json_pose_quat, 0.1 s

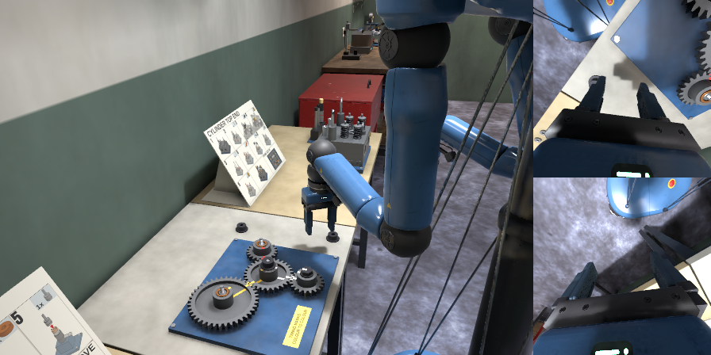R 251 -215 108, 0 0 -100, 0 100 0, 94. L 345 144 74, 0 0 -100, 45 89 0, 56. Base. Camera -303 866 697, 70 -57 -43, -65 -76 -4
{"right": {"position": [0.251, -0.215, 0.108], "rotation": [0.000, 0.000, -1.000, 0.000], "gripper": 0.094}, "left": {"position": [0.345, 0.144, 0.074], "rotation": [0.002, -0.232, -0.973, -0.001], "gripper": 0.056}, "base": [0.000, 0.000, 0.000]}

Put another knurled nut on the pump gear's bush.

{"left": {"position": [0.349, 0.109, 0.067], "rotation": [0.002, -0.068, -0.998, -0.001]}}
